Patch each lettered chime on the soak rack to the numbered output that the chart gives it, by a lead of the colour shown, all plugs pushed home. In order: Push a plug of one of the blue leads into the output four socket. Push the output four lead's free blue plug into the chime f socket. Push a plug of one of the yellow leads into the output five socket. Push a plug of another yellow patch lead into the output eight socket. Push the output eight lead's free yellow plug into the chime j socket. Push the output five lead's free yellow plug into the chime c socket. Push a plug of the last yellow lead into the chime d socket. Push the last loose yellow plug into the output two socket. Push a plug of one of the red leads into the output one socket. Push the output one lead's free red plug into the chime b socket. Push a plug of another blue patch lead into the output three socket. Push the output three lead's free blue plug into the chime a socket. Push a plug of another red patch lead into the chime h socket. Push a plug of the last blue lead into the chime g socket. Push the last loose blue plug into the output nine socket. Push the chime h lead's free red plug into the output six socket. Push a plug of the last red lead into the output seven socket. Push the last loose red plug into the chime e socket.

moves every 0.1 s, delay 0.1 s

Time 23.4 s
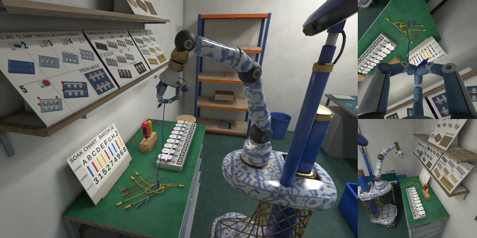C526 R482569432463593509408465486001t500491633i506503629m493507633e575544452

hold
hold
hold
hold
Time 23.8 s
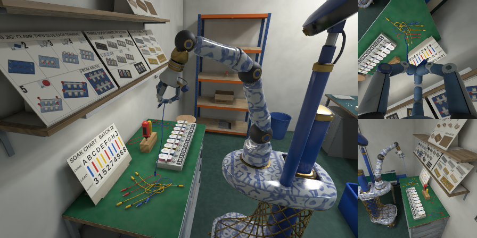C526 R482569432463593509408465486001t500491633i506503629m493507633e575544452

hold
hold
hold
hold
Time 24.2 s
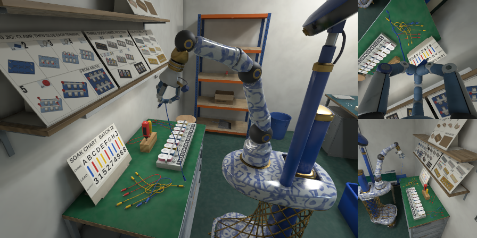C526 R482569432463593509408465486001t500491633i506503629m493507633e575544452

hold
hold
hold
hold
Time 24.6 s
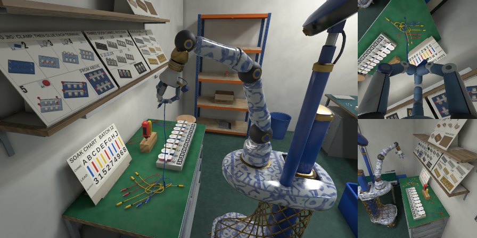C526 R482569432463593509408465486001t500491633i506503629m493507633e575544452

hold
hold
hold
hold
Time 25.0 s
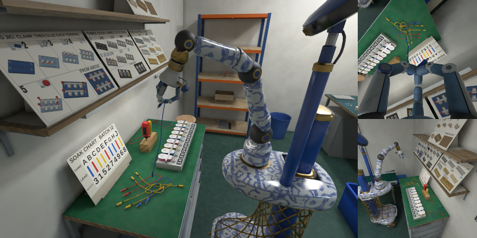C526 R482569432463593509408465486001t500491633i506503629m493507633e575544452

hold
hold
hold
hold
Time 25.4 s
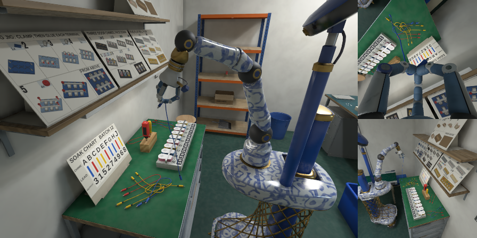C526 R482569432463593509408465486001t500491633i506503629m493507633e575544452

hold
hold
hold
hold
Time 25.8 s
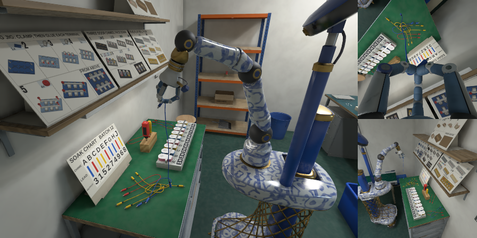C526 R482569432463593509408465486001t500491633i506503629m493507633e575544452

hold
hold
hold
hold
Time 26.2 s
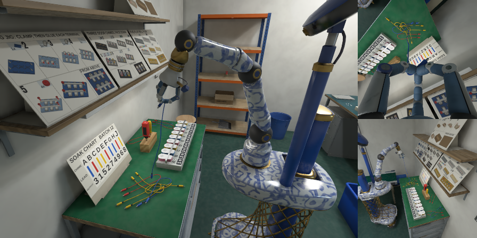C526 R482569432463593509408465486001t500491633i506503629m493507633e575544452

hold
hold
hold
hold
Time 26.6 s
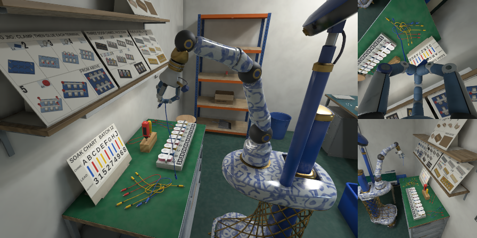C526 R482569432463593509408465486001t500491633i506503629m493507633e575544452

hold
hold
hold
hold
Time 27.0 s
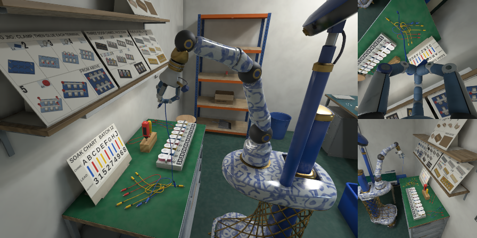C526 R482569432463593509408465486001t500491633i506503629m493507633e575544452

hold
hold
hold
hold
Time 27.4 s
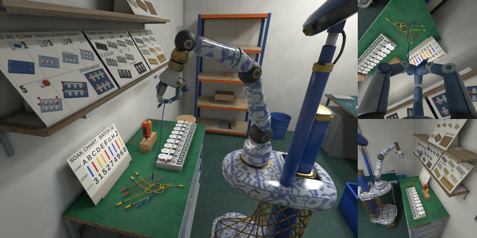C526 R482569432463593509408465486001t500491633i506503629m493507633e575544452

hold
hold
hold
hold
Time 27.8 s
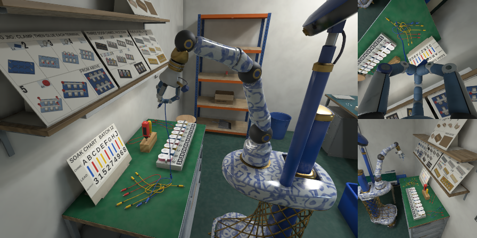C526 R482569432463593509408465486001t500491633i506503629m493507633e575544452

hold
hold
hold
hold
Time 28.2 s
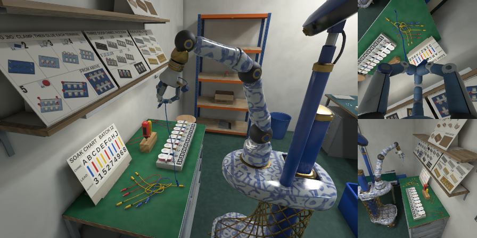C526 R482569432463593509408465486001t500491633i506503629m493507633e575544452

hold
hold
hold
hold
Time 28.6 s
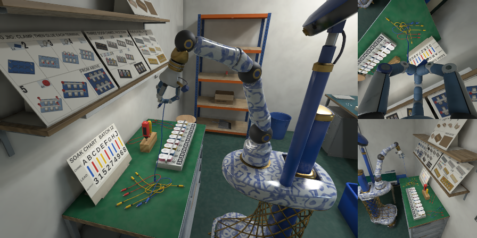C526 R482569432463593509408465486001t500491633i506503629m493507633e575544452

hold
hold
hold
hold
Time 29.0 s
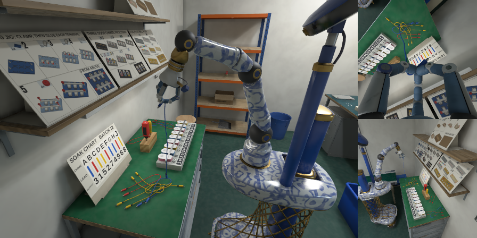C526 R482569432463593509408465486001t500491633i506503629m493507633e575544452

hold
hold
hold
hold
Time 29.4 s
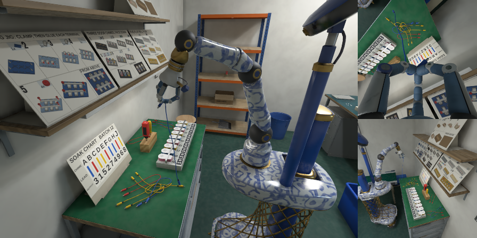C526 R482569432463593509408465486001t500491633i506503629m493507633e575544452

hold
hold
hold
hold
